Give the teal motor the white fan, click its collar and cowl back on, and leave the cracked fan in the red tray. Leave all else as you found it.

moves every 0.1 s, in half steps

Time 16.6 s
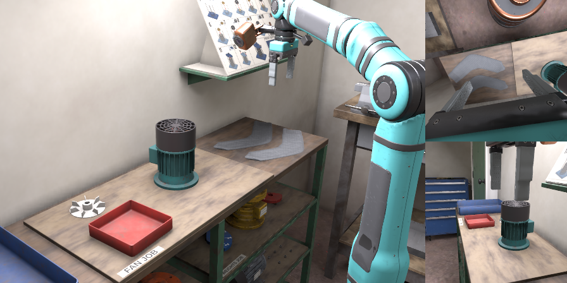C523 R559591590500600500442500419110

R500498496
R495496485
R490494466500498500500
R473490440500492500500
R455488415500486500500
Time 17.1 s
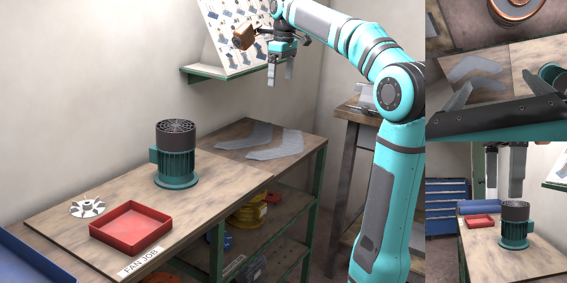C523 R557591585500600500444500417110

R433486402500478500500
R417486397500474500500
R403486400500468500500
R395488407499466502500
R384492417499464502500
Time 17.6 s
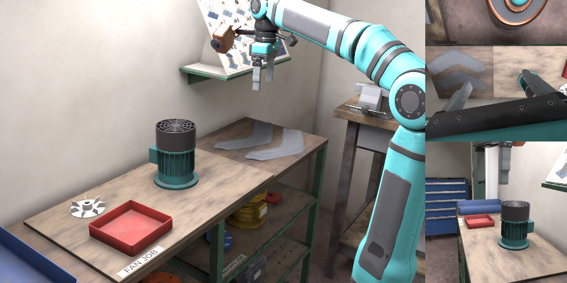C523 R540588565501600500461500408110

R379494426499462502500
R374496434499462502500
R370498441499460502500
R367500449499460502500
R365504457499460502500
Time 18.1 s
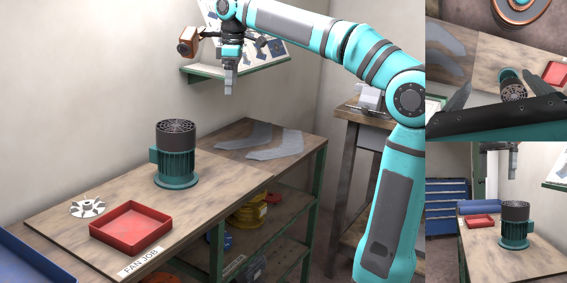C523 R515588553501600500487500401110

R364510463499460502500
R362514469499462502500
R361520475499464502500
R361528480499466502500
R364538486499468502500
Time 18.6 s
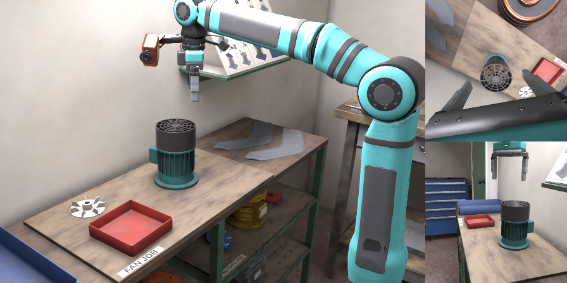C523 R487592548500600500512500401110

R370550492499470502500
R385566497499478502500
R407582500500486500500
R437584500500492500500
R466574498
